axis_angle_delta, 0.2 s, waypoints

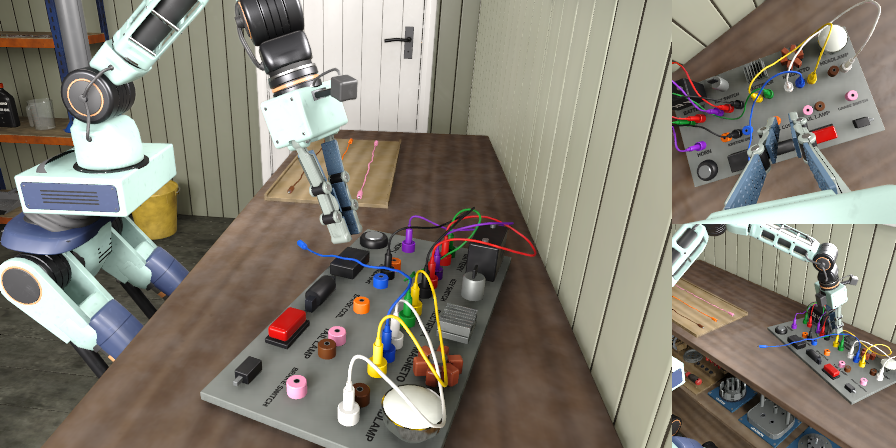R 552 -378 164, 34 -14 -93, -41 -91 -1, 19. Base. Camera 600 -1015 446, -8 91 -40, 100 9 0

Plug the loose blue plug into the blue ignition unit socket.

position: -0.9 3.1 0.1; rotation: 0.39 0.76 -0.52 12.5
base: 0.0 0.0 0.0
